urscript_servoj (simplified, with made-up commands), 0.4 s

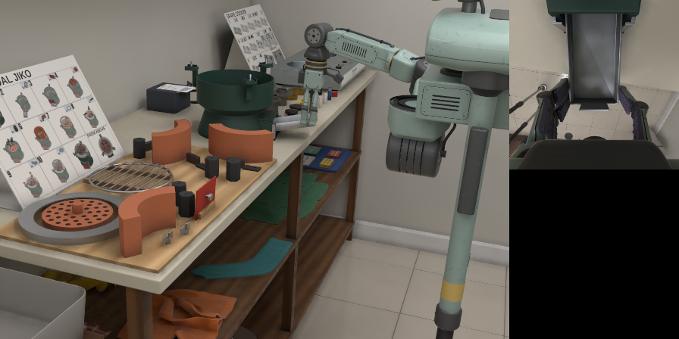R joints 93 102 -81 78 102 -98 -21, 590 -463 70, 5 1 -100, 15 -99 0, 77. Torso joints 600. Base. Camera 93 1407 606, 32 -88 -35, -94 -35 3
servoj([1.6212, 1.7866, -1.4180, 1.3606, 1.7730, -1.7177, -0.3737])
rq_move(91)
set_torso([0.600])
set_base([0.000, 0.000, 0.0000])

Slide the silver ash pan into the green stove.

servoj([1.5406, 1.7405, -1.4129, 1.3047, 1.7370, -1.6641, -0.3557])
rq_move(115)
